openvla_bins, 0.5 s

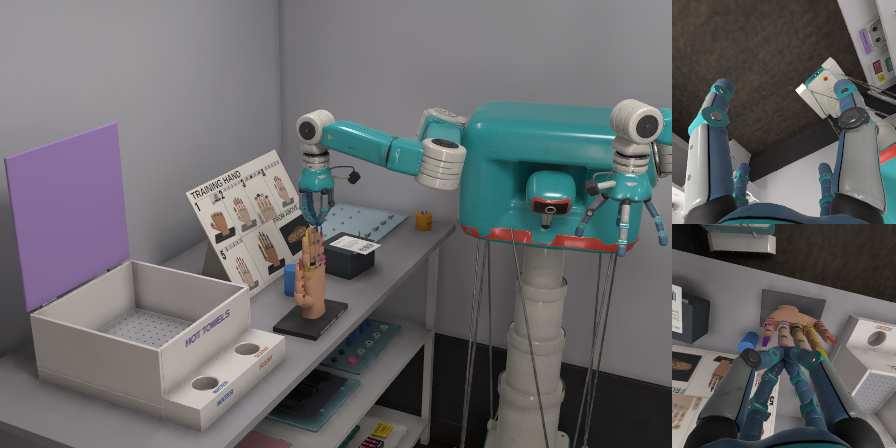R -44 -11 1911, 0 94 35, -86 17 -47, 4, tips 0 -9 124, 8 0 124, 0 8 124, -8 0 124. L 522 21 1543, 0 93 36, -96 -11 27, 126, tips 0 73 123, 73 0 123, 0 -73 123, -73 0 123. Base. Camera 921, 0 -93 -36

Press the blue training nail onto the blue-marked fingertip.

128 128 128 128 128 128 0 128 144 118 108 128 113 128 104 111 146 128 113 128 128 128 128 128 128 255 128 128 128 128 128 128 128 128 128 128 128 128 128 128 128
